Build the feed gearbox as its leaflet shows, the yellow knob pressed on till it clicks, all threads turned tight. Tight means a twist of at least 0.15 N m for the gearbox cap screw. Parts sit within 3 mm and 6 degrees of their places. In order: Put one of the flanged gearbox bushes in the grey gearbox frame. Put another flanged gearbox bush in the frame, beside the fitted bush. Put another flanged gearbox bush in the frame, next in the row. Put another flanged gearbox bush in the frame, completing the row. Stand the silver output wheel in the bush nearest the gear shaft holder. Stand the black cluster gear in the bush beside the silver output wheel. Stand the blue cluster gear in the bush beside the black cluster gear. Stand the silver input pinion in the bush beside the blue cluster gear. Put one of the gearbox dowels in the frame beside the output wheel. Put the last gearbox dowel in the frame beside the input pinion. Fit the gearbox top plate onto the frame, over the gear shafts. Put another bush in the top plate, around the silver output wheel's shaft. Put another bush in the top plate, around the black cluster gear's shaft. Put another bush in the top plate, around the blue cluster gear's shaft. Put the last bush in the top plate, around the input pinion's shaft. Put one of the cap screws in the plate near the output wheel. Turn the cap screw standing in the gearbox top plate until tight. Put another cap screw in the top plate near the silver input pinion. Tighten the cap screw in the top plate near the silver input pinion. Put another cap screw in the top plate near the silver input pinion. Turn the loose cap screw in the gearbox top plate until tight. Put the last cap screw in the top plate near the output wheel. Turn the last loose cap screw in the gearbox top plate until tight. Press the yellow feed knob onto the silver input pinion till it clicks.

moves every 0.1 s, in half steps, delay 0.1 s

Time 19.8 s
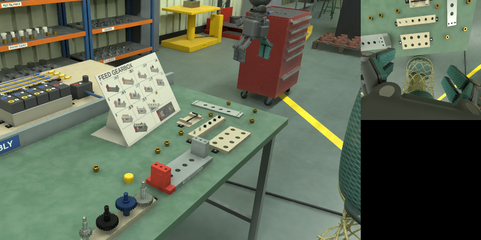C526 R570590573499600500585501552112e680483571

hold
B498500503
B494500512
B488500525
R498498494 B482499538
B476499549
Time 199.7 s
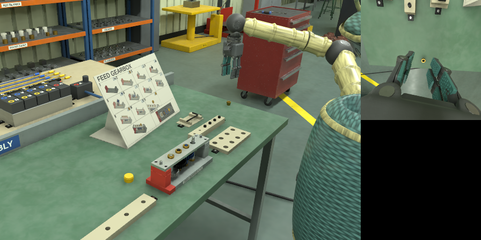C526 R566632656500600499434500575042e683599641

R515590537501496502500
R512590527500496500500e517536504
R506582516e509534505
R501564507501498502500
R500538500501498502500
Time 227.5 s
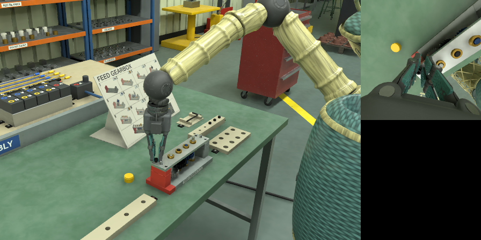C526 R487648496499600500600501495012e579543558

R487500497500424500500
R483500496499400498500e472556544
R484500490499390498500e469562544
R485500489500388500500e470560538
R488498486500388500500e470556530
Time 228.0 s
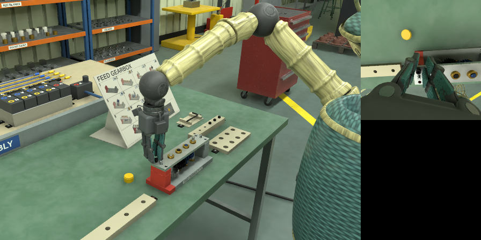C526 R484648494500600500570500571019e571558569

R493500482500388500500e472554523
R496502480500388500500e475552521
R500500482500388500481e479550518
R501500492500446500500e491522508
R499500506500538500500e508484494
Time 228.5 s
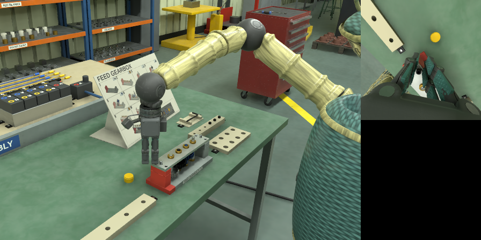C526 R483648490500600500482500598019e566569574

R500500516501596502500e518458485
R504500517501612502500e525448479
R507500518500612500500e526444475
R510500515502612499500e527442470
R513500513502612499500e527440464
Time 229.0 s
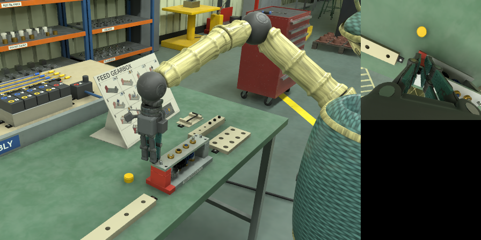C526 R483648494500600499561501579012e572557569

R516500510503612500500e529438457
R518500506503604500500e528444453
R514500504502578499500e522458461
R507500502502536499510
R496500498502464499508
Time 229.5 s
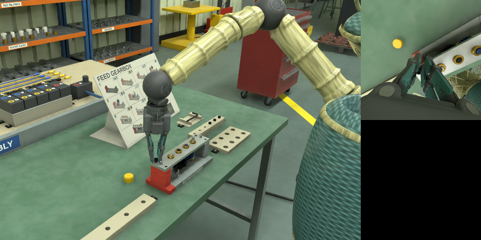C526 R487648496499600499600501503012e578544560

R486500496502408499500e473550543
R482500494499388498500e467566551
R482500491499386498500e469562541
R488500486500388500500e472558532
R490500482500388500500e472556526
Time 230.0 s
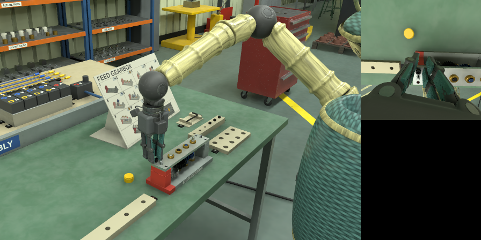C526 R484648494500600500570500571020e572556569

R493502482500388500500e474554522
R496500483500392500500e477548519
R500500484500414500500e483538514
R502500490500446500480e491522508
R501500502500510500500e503496500
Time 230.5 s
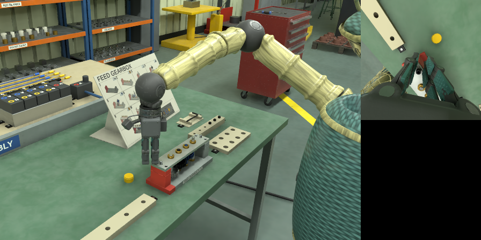C526 R482648490500600500480500598020e565570574

R500500513500574500500e514468488
R501500517501606502500e521452482
R505500519501614502500e525446479
R508500516500614500500e528442474
R513500515502614499500e528442468
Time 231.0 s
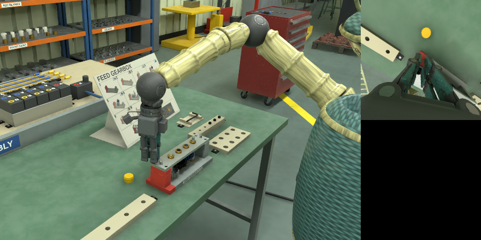C526 R483649493499600499539501592012e569562572

R515500511502612499500e528442461
R518500509502612499500e528440456
R517500504502598499500e525446455
R513500503502570499500e519460463
R504500499502516499510e504492489
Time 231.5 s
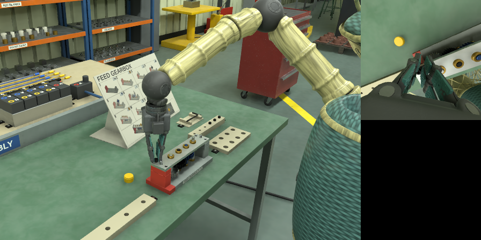C526 R487648496499600499600501508012e578545561

R493500498502446499508
R485500497502402499500e471554543
R482500494500388500500e466564547
R484500490500388500500e470562538
R487500485500388500500e472558529
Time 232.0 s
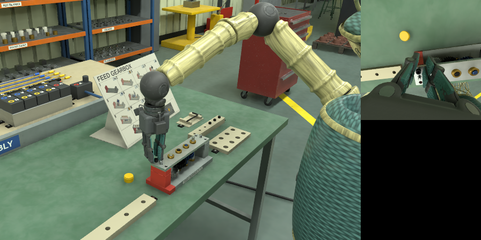C526 R484649494499600500575501567020e571557570

R490500482500388500500e472554523
R495500481500388500500e474552522
R499500483500394500500e477548516
R501500486502418499500e483536511
R502500493502458499480e491518505
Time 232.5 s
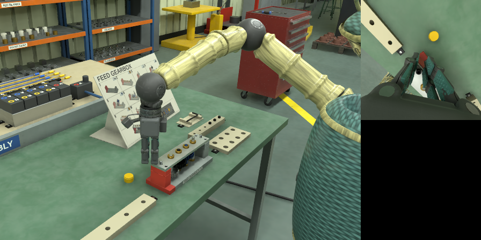C526 R483649490500600500483500599020e565571575

R500500503500526500500
R500500513498584501500e517464489
R503500519500608500500e521454485
R507500518500612500500e525448479
R511500517501614502500e528444474
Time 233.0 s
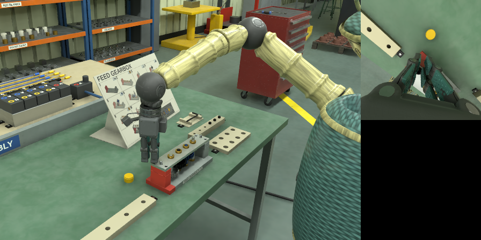C526 R482649492500600499522501597012e568565573

R514502514502614499500e528442468
R516502510502612499500e526440460
R518502506502610499500e528438453
R517502504502592499500e524450457
R511502501502566499500e516464466
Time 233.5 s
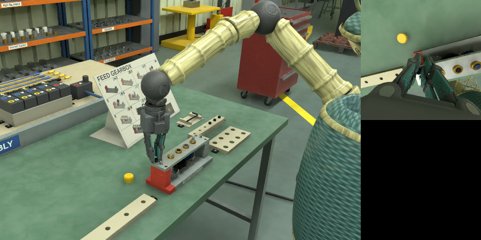C526 R486648496499600499598501519012e577547563

R507502499502536499500e508480478
R503502500502514499500
hold
hold
R497502500502478499510
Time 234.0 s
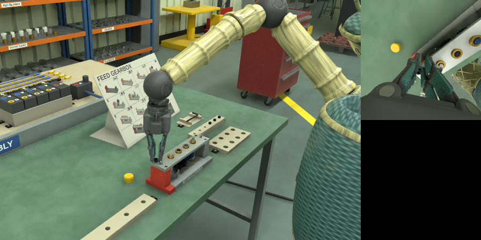C526 R487648496499600500600501495012e578544560

R494502499502454499508e487526522
R487500497500426500500
R483498496500400500500e473554543
R484498490500390500500e469562541
R485500489500388500500e470560536
